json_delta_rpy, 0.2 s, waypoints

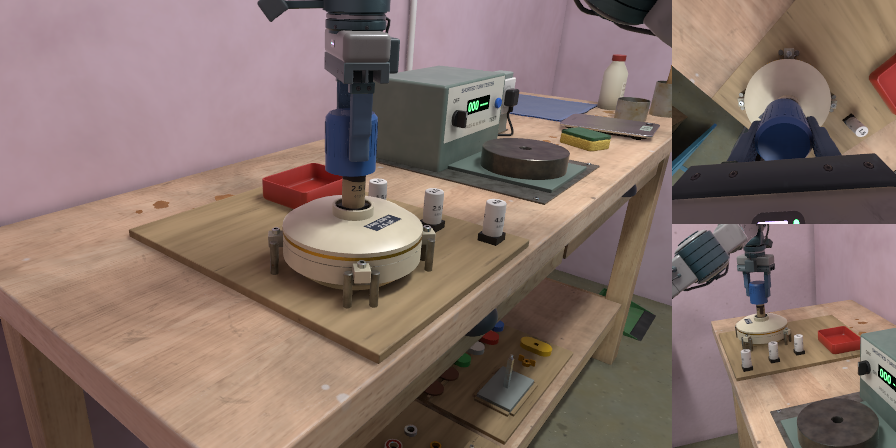R 632 150 173, 0 1 -100, 59 -81 -1, 57. Camera 392 718 334, 38 -84 -39, -91 -42 2

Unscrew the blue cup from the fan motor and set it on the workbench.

{"arm": {"position": {"x": 1.9, "y": 44.6, "z": 3.9}, "rotation": {"roll": -0.2, "pitch": -0.1, "yaw": 0.1}, "grip": 0.43}}
